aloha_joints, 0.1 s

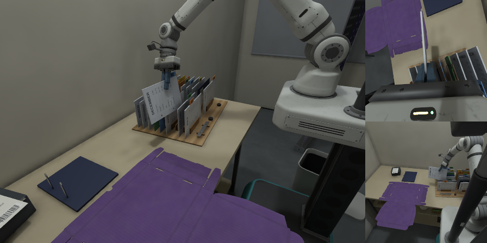R joints -17 42 90 34 54 -86, 601 270 244, -13 44 -89, 97 -11 -19, 3. Torso joints 596. Base. Camera 125 904 535, 45 -73 -51, -86 -51 -3
[-0.295, 0.725, 1.571, 0.600, 0.935, -1.504, 0.03, 0.596, 0.000, 0.000, 0.000]

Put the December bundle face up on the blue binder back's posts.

[-0.356, 0.791, 1.427, 0.640, 1.013, -1.275, 0.00, 0.596, 0.000, 0.000, 0.000]
